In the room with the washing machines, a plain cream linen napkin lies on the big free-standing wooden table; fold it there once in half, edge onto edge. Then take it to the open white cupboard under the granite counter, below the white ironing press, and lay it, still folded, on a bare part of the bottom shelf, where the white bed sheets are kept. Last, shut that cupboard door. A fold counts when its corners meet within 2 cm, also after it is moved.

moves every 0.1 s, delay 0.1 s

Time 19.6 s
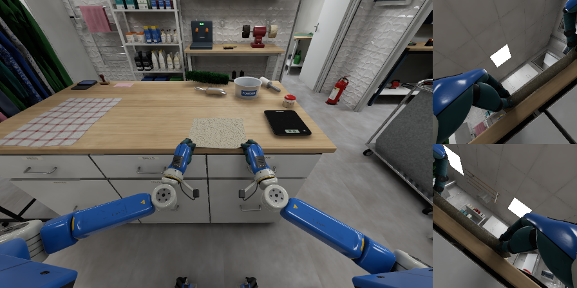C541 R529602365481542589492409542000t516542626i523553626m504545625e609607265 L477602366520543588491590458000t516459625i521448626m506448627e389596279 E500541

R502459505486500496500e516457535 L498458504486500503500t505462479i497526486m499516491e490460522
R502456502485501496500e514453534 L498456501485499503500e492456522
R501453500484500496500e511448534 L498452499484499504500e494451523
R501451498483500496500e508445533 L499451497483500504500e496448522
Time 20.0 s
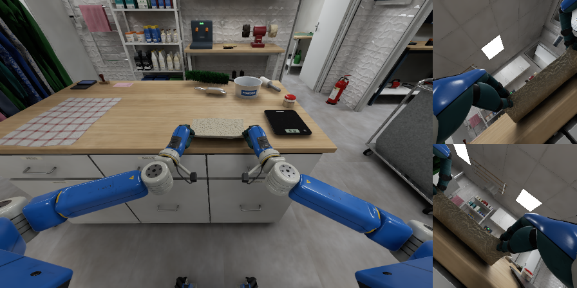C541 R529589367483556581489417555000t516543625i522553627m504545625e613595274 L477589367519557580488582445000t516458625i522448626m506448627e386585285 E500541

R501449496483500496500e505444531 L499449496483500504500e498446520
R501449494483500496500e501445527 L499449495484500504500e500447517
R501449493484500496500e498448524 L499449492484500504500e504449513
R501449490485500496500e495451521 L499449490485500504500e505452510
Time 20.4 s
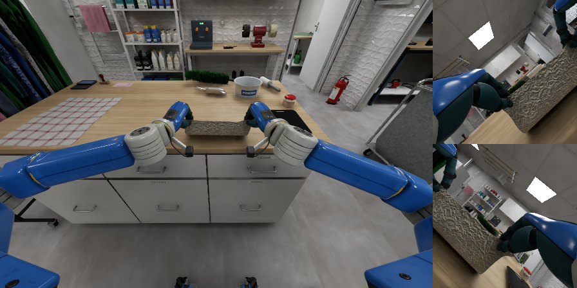C541 R529570365486575564485434574000t516543625i522554627m504545624e615570288 L477570365515575564484566427000t515458625i522449626m506448627e386560294 E500541

R501450487486500496500e492455518 L499450487486500504500
R501451485487500497500e491458515 L498451485487500503500
R501456486489500497500t504538479 L498456485488500503500
R501462487490500497500 L499463486490500502500t505463479
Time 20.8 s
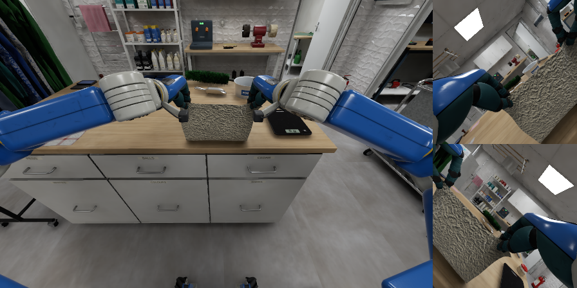C541 R529554360489585551483448583000t516544625i522554627m504545624e613558293 L477554361512585551481553417000t515458625i522449626m506447627e387548296 E500541

R501472490493500498500 L499473490492499502500
R501480493495501499500 L499480494495499501500
R502489497 L499489497497500501500
hold
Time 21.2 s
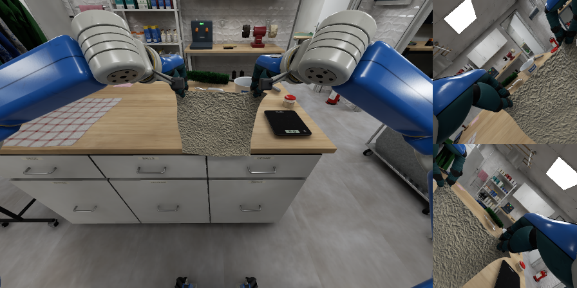C541 R529543356491590542482457589000t516544625i523555627m504545624e610548296 L477543357510590542480543412000t515458625i522449626m506447627e390540298 E500541

hold
hold
hold
hold
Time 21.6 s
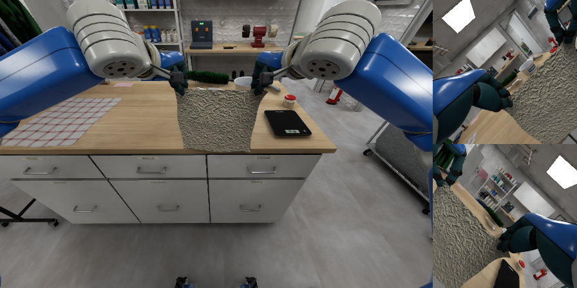C541 R529543356491591542482458589000t516544625i523555627m504545624e610548296 L477543357510591541480542412000t515458625i522449626m506447627e390539298 E500541

R501503498 L498504497
R501509497 L498510496
R501519497 L498520497
R502527500 L498527501
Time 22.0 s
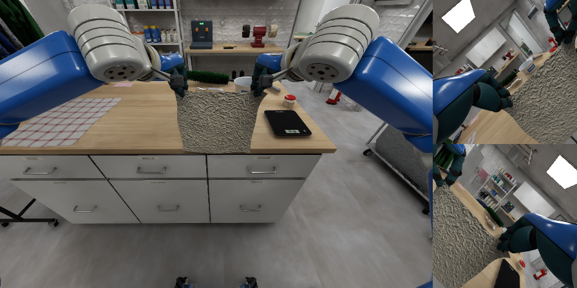C541 R529545355491591542482458589000t516544625i523555627m504545624e611550296 L477545356510591541480542412000t515458625i522449626m506447627e389541298 E500541

R502533508499500500500 L499533508
R502533517 L499533517499499501500
R502528529499500499500 L499528528
R501523537499500499500 L498523537499499501500
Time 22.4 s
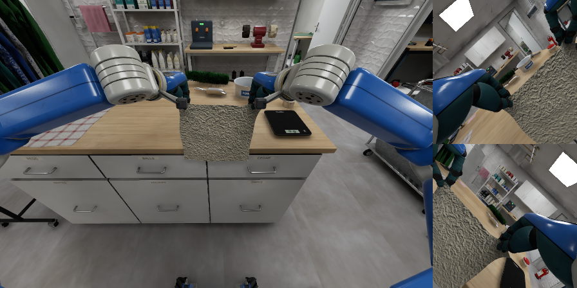C541 R529556358491591541482458589000t516544625i523555627m504545624e612556295 L477556359510591541480542411000t515458625i522449626m506447627e389547298 E500541

R501516544498500499500 L498517544498500501500
R501513547 L498513547498500501500e513507513
R502510548498501500500e483504514 L498511548498500501500e516505514
R502510547e483501514 L498510547e519505513
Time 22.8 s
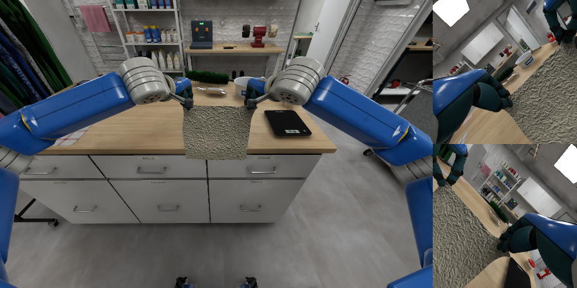C541 R529564376492592538481461590000t516544625i523555627m504545624e606560299 L477564377509592538479539410000t515458624i522449626m506447628e395551303 E500541

R502509546499500499500 L498510546499500500500e519507514
R502511544500500499500 L498511543e520506514
R502512541 L498512540
R501513539 L498513539500499501500
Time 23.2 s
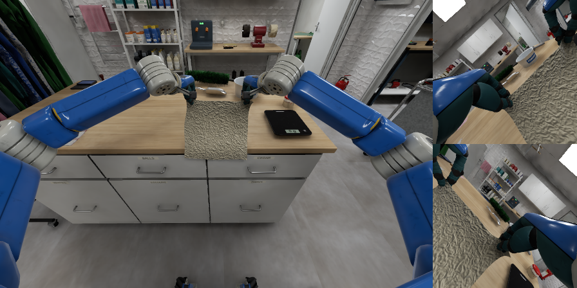C541 R529568393492593536481463591000t516544625i523555627m504545624e599561305 L477568394509593536479537410000t515458624i522449626m506447628e402554308 E500541

R501512538 L498512538
R502512536 L498512536
R502511533 L498512532
R502509528 L498510528
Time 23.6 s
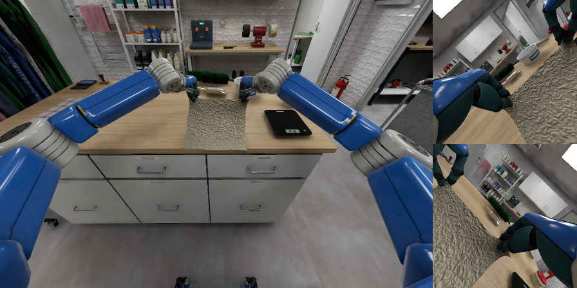C541 R529573408492593536481463591000t516544625i523555627m504545624e591562309 L478573408509593536480537409000t515458624i522449626m506447628e410556312 E500541

R502506521 L497506521
R502504513 L497503514
R502501506 L498501506
hold
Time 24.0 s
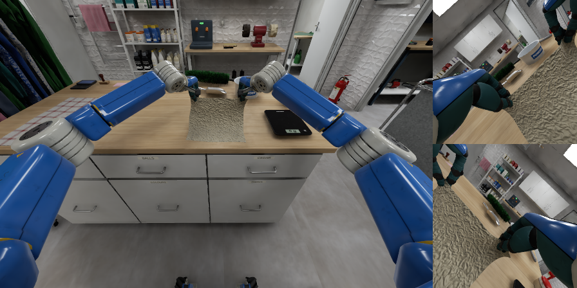C541 R529576415492593536481463591000t516544625i523555627m504545624e587562311 L478576416509593536480537409000t515458624i522449626m506447628e415556314 E500541

hold
hold
R501501496 L496501496501500500500
R499503491502500500500 L495503493502500500500
R497506484504500500500 L492507487504500500500
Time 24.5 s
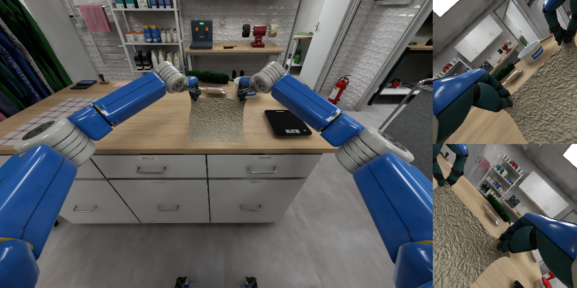C541 R529577415492593537481462591000t516544625i523555627m504545624e588563310 L477577416509593537480538410000t515458624i522449626m506447628e413557313 E500541

R496509477505501501500 L491509481505499499500e478510488
R496514470507501502500 L491514473507499499500
R497516465509500502500 L492516468509500498500
R499519463511500502500 L494519465511500498500
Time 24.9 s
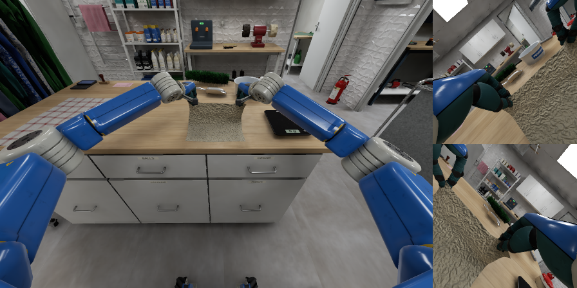C541 R527581406491589544483455588000t516544625i523555627m504545624e595571305 L475581408510589544481545413000t515458625i522449626m506447627e403563307 E500541

R501519464512500502500e522530475 L496519465512500498500
R502521467512500502500e519531474 L497521467512499498500
R502522470512500502500m501490494e515532474 L498522470512499498500
R502523473512500502500 L497524473512500498500
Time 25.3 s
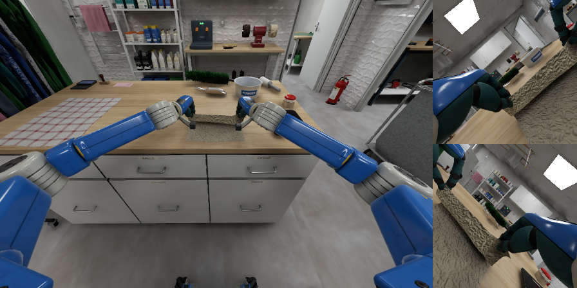C541 R526589394488581557484442579000t516544625i522554627m504544624e602583295 L474589396513581557482559421000t515458625i522449626m506447627e395576299 E500541

R502524475512500502500 L497525475511500498500i497524487
R502522477510500502500 L497523478510500498500
R502520480509501502500 L498519480509500498500
R502514484507501502500t503529486i496476489m500495496 L499514483508500498500t503471486i498518491m499512493e498522482
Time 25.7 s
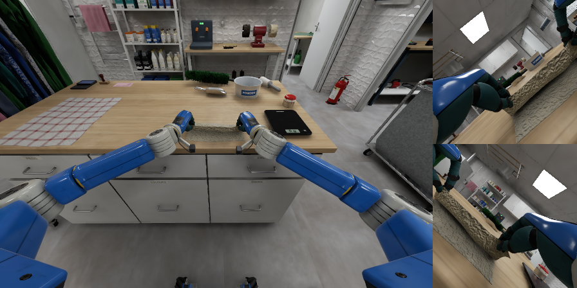C541 R526597385486572568485431571000t516544625i522554627m505544624e604595285 L474597388515572568484569430000t515458625i521449625m506447627e393588290 E500541

R502510487506500501500t501511495i498489495m500504499 L498509487506499499500t501489495i499505497m499504496
R502504492t499494499i499505500m500513502 L498504492t500504499i500494500m499496498
R501502495t499496499i498500498m501509502 L498502495t500504500
Rt498490499i498505498m501513501 L499499497t500508500i500492499m500493499
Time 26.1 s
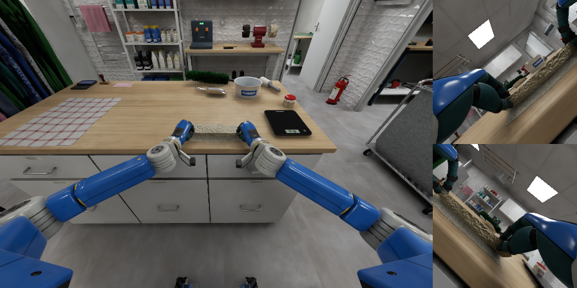C541 R527601381485567572486426566000t517542625i522556627m504551624e604600281 L474601384516567572485574434000t515460624i521446626m504445626e392592287 E500541

R500499497t499493500i499504499m501507500 L500499497t500508500
R500498494t500493500i500507500m500507500 L500498494i500494500m500495500
R500497489499500500500t500494500i501506500m500504500 L500498489499500500500t500505500i500495500m500495500
R500497483497500499500 L500497483497500500500
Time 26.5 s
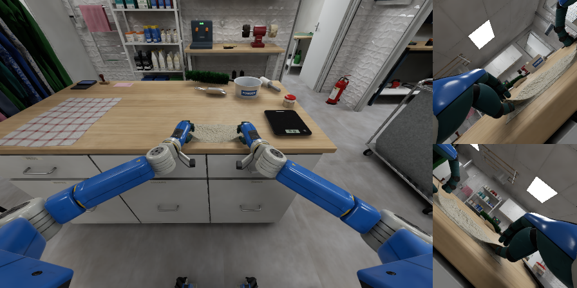C541 R527601380485567572486426566013t515533624i521560625m505562625e604600280 L474601383516567572485574434014t515468624i521438625m504439625e392593286 E500541

R500496479496500499500t500496500i500504500m500503500e508494498 L500496479496500501500t500504500i500497500m500496500
R500493480494501499500e509489502 L500493479494500501500
R500490485492501498500t500498500m500502500 L500490484492500502500i500498500
R499485494488500497500 L501484493488500502500
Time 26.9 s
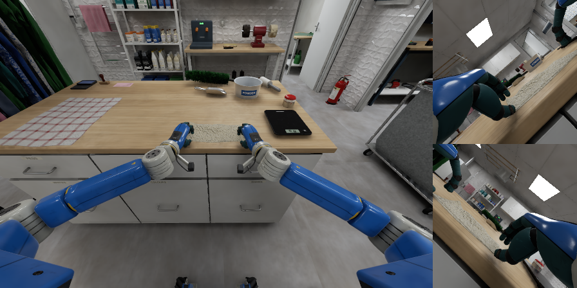C541 R527600374486571569486430570023t515528624i521566625m504566625e607598279 L473600376515571569485570431023t515472624i521434625m504434625e389591284 E500541

R500481503485500497500 L501481501485501503500
R499477512483500497500 L501477508483501504500
R498476517483499496500 L501477514483502505500
R494478521484498496500 L504478518484505505500e509461525
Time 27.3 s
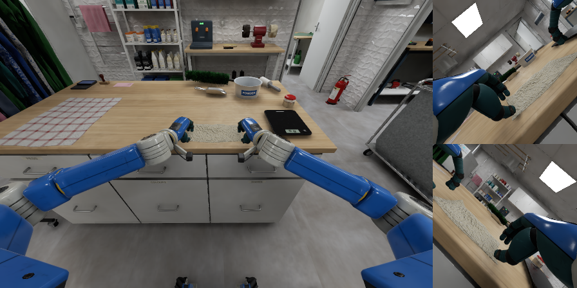C541 R527593374490585552484447583025t515527624i521566625m504567625e607584291 L473593376512585552481553418025t515473624i521433625m504433625e389576293 E500541

R490482523486498497500 L506483521486508504500
R485488525489497498500 L508488525489512503500
R482492527492497498500 L510493528492516502500
R479496529494496498500 L511495530494518502500
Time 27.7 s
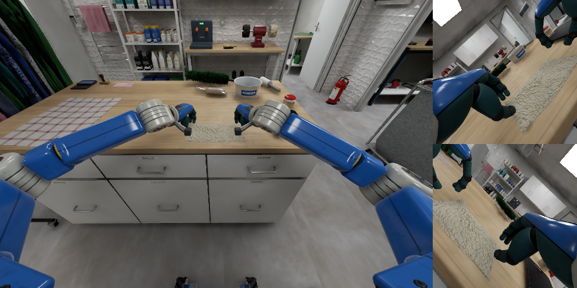C541 R523588382492592538480461590025t515527624i521566625m504567625e601577299 L475588383511592537471538412025t515473624i521433625m504433625e392567299 E500541

R479496530494496499500 L512496530495519502500
R481497527495496499500 L511497527495517502500
R484497522496496499500 L510497523496515502500
R488498516 L508497516498511501500
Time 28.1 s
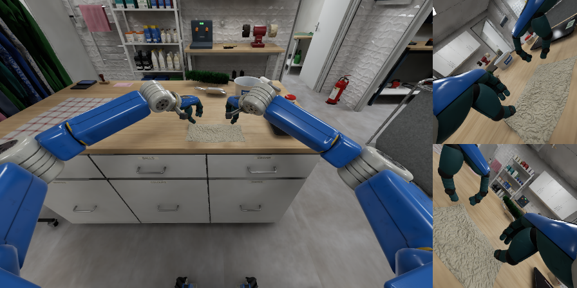C541 R515587394492596528473471592025t515527624i521566625m504567625e588571308 L481588395516596525447529420025t515473624i521433625m504433625e402561307 E500541

R492497510499498500500 L505497510499507500500
R496498504 L503498504
R498497500500500500500 L501498501500501500500
R500498499
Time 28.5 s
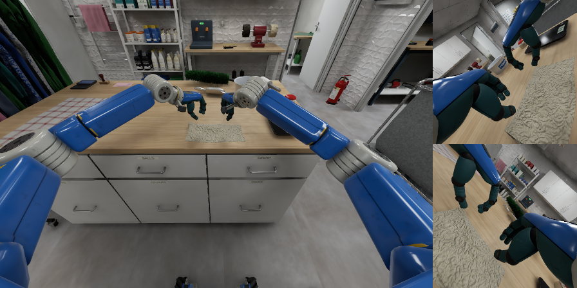C541 R512587398492596526471473592025t515527624i521566625m504567625e585570310 L483587399518596521440528425025t515473624i521433625m504433625e405560309 E500541

R501498499 L500498499
hold
hold
hold
R501499499
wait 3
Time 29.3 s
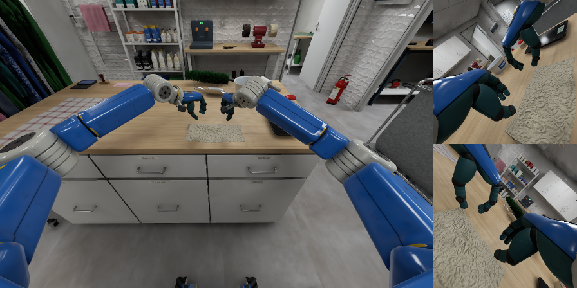C541 R512587398492596526471473592025t515527624i521566625m504567625e585570310 L483587399518596522440528425025t515473624i521433625m504433625e405560309 E500541

R500504499e500500500 L500505498
R500512499e501503499 L499512498
R500521499 L499522497
R500527499 L499527497
R499529499 L500530497e500512498
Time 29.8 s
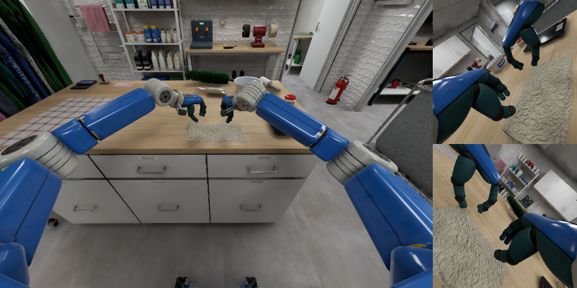C541 R512591398492596526471473592025t515527624i521566625m504567625e585571310 L482591399518596522440528425025t515473624i521433625m504433625e405563309 E500541

R499528499 L500527497
R499520501500499500500 L500520496500499501500
R499513503500497500500 L500512494500498501500
R497505508500495500500 L500505492500495500500
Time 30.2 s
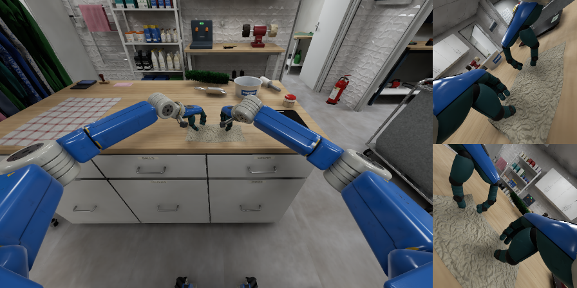C541 R512603399492596526471473592025t515527624i521566625m504567625e585577308 L482603398517596522441527424025t515473624i521433625m504433625e404567307 E500541

R495503511500493500500 L499503490500493500500
R493503516500491500500t500499501 L499503489500491500500t501502501
R491503520500489500500 L500502489499489500500t501503501
R490503520500488500500 L502502488499488500500t501505501
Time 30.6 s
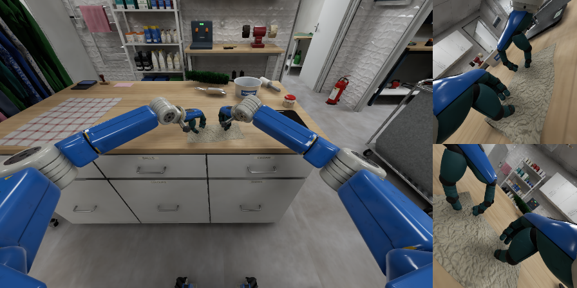C541 R510603403490596525463473589024t515528624i521566625m504567625e582576310 L482604395515596523447528420022t514470623i521433625m504433625e402568306 E500541

R488503519500488500500t500498501 L505502487499488500500
R486503517500487500500 L508502486500487500500t501506501
R483504515500487500500 L511502485500486500500t502507502
R481504511501486501500t501498500 L513502484500486500500t502507502
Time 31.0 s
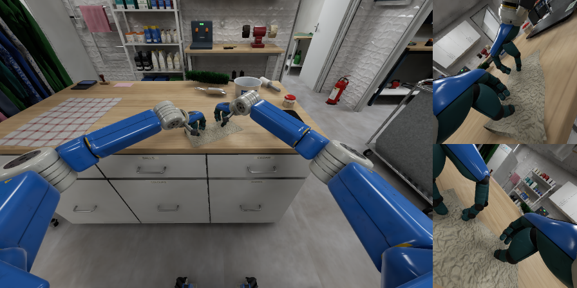C541 R504603411485596522447473581024t515527625i521566625m504567625e572572315 L483604390511596526462528412022t514470624i521433625m504433625e402571306 E500541

R480504507501486501500 L514502484499486500500t502507502
R480504503500487500500 L516503483499487500500t502507501
R480504499500487500500 L516503483500487500500
R481504495500488500500 L516503484500488500500t503507501
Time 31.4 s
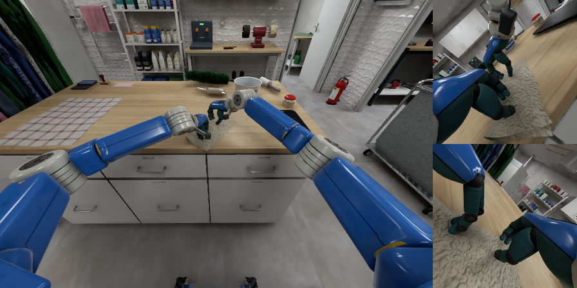C541 R498603413482596520435473571024t514527624i521566625m504567625e564570316 L488603385507596527477528407024t514472624i521433625m504433625e406574307 E500541

R484503493500490500500t502498501 L514502487500490500500
R488501493500493500500t503497501 L511500490499492500500t503508501e513501506
R491497494500495501500 L507497493499494501500e509497505
R495491496 L505491495
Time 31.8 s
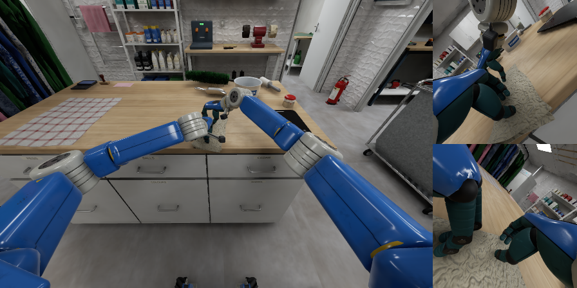C541 R492603411479596518426473562024t514528624i521566625m504567625e559569317 L493603379503596528490528405025t515473624i521433625m504433625e412576309 E500541

R497484497500498500500 L503484497t501504501
R500477498t500499500 L501478499t499499500
R500476498t499501499 L500477499t498495499
R500481498 L500481499t498495499
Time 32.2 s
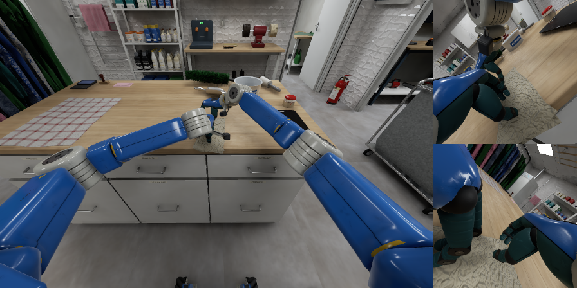C541 R490599410479596517425473560027t517525625i521566625m504567625e559567317 L494599378502596527492527404031t517479625i521433625m504433625e413573310 E500541

R500486498 L500486499
Rt499501500 Lt500498500
hold
L500498499t500499500
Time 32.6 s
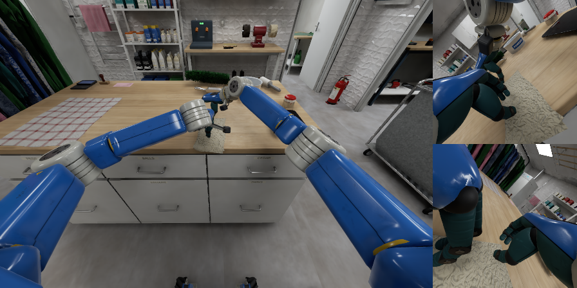C541 R490594410479596517425473560025t515527624i521566625m504567625e559565317 L494594378502596527492527404025t515474624i521433625m504433625e414571311 E500541

hold
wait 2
R505497496500502500500 L501499495503500499500t500501500i500499500m500499500
R512496493499503500500 L501499490505501499500t500504500i500496500m500496500
R524494488499506500500 L501500482509501499500
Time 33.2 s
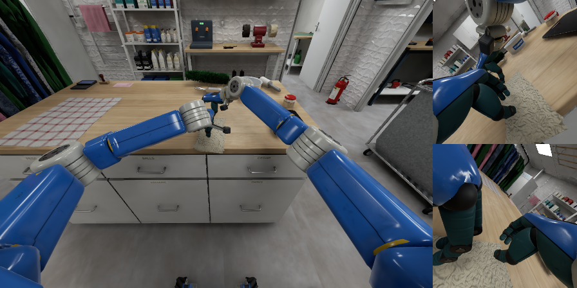C541 R492593409479596517426473561025t515527624i521566625m504567625e562566317 L494594376503595530492530405028t515475624i521432625m504432625e413572310 E500541

R533492482499507499500e544504493 L501500476512501499500t500506500i500494500m500494500e488509491
R543491478499510499500 L501501469516501499500e486512489
R548490475498511499500 L501501466519501499500t500505500i500495500m500494500e486514488
R551490473498512499500 L501506466520501499500t500505500i500495500m500495500e488521486
